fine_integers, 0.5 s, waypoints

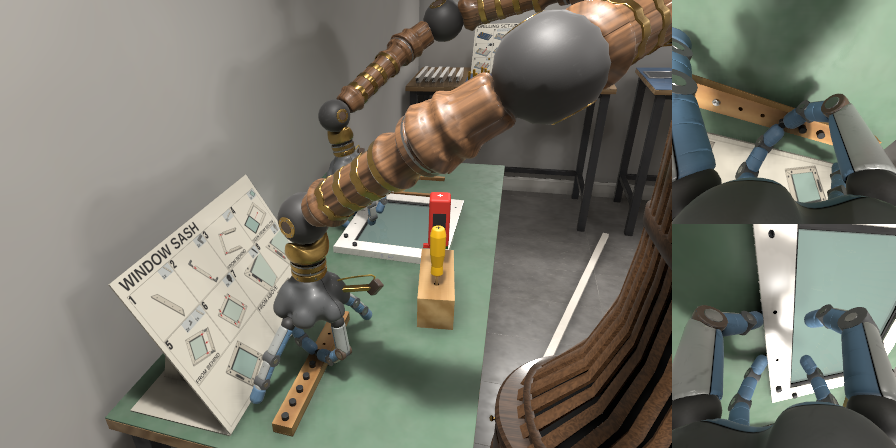R 697 -76 30, -23 3 -97, -60 78 16, 84, tips 0 -52 179, 52 0 179, 0 52 179, -52 0 178. L 675 477 18, 0 0 -100, -87 50 0, 7, tips 0 13 160, 139 0 163, 0 -14 160, -140 0 162. Base. Camera 442 1147 653, 23 -86 -46, -97 -23 -6
69653,-7575,2982,9617,-27674,-1529,8399,0,-5171,17876,5191,2,17899,-18,5187,17863,-5156,-12,17838,67472,47720,1772,15775,-27161,-4,723,0,1309,16035,13854,-9,16333,27,-1375,16029,-13976,-11,16228,0,0,0

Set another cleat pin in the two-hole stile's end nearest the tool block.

69635,-7580,2988,9599,-27735,-1398,8343,0,-5133,17927,5139,1,17894,-18,5133,17858,-5090,67,17809,67478,47426,4544,15683,-27188,-27,543,0,1200,16020,12593,-9,17217,23,-1260,16113,-12685,-11,17135,-17,-15,-5
